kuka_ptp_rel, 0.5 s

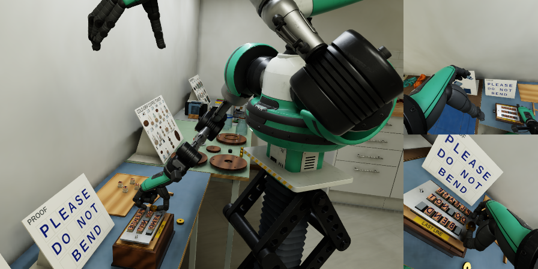R joints 14 40 -54 123 -5 -91 84, 363 -142 84, 1 1 -100, 90 -43 1, 18, tips 15 23 107, 17 69 108, 6 44 74, -10 40 66, -21 39 59. L joints 103 43 -56 105 83 -95 68, 451 81 596, 0 -35 -94, -100 0 0, 96, tips 15 12 123, 21 -106 124, 4 -106 125, -13 -107 122, -28 -104 102. Torso joints 346. Base. Camera 524 677 611, -34 -89 -31, -94 34 6

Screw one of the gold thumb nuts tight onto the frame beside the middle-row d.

R: PTP_REL {A1 0.81, A2 9.18, A3 -1.78, A4 3.88, A5 5.34, A6 12.55, A7 -8.48}
R: GRIP(15.7)
R: SET_thumb({thumb_x -5.2, thumb_y -1.1, thumb_z 2.0})
L: PTP_REL {A1 0.17, A2 -0.05, A3 0.07, A4 0.18, A5 0.07, A6 -0.17, A7 0.22}
SET_base({forward 0.4, left 0.4, turn_left 0.03})
